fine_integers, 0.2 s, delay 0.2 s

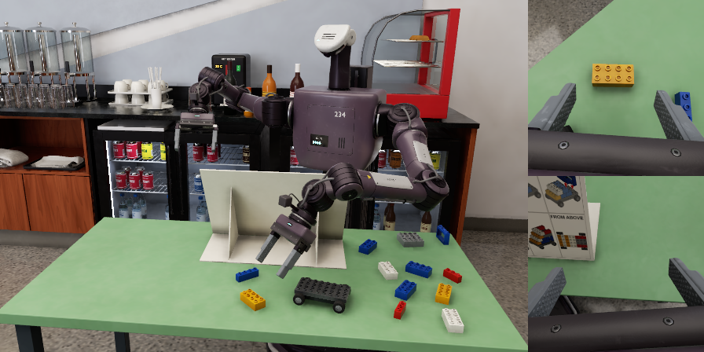R 345 -395 267, 60 28 -75, 46 -89 4, 110. L 665 33 88, 57 -35 -74, -52 -85 0, 83. Base. Camera 1603 459 633, -86 -41 -29, -43 90 1
34492,-39520,26732,-27392,-6854,-10471,11000,66524,3320,8786,26595,-7477,10147,8300,0,0,0

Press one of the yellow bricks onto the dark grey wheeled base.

34470,-39494,26751,-27387,-6864,-10489,11000,68315,2474,6243,27479,-6831,9556,8300,-5,1,0
